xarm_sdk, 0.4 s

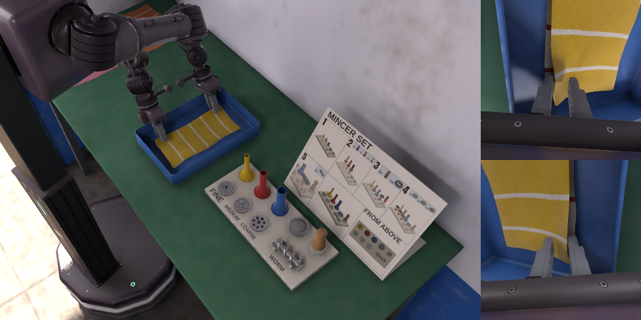R 469 -184 30, -9 -41 -91, 20 89 -42, 18. L 257 -135 30, -9 -41 -91, -20 -88 42, 18. Base. Camera -347 -1009 1267, 45 39 -80, 64 -77 -1
right.set_servo_cartesian([469.2, -183.8, 29.8, -155.3, -0.2, 167.4])
right.set_gripper_position(141)
left.set_servo_cartesian([257.3, -135.5, 29.6, 155.0, 0.1, -12.5])
left.set_gripper_position(142)
base.move(0.0, 0.0, 0.0)

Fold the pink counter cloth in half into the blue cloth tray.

right.set_servo_cartesian([469.8, -181.4, 34.3, -155.3, -0.2, 167.4])
left.set_servo_cartesian([258.6, -132.9, 34.1, 155.0, 0.2, -12.6])
base.move(0.0, 0.1, 0.0)
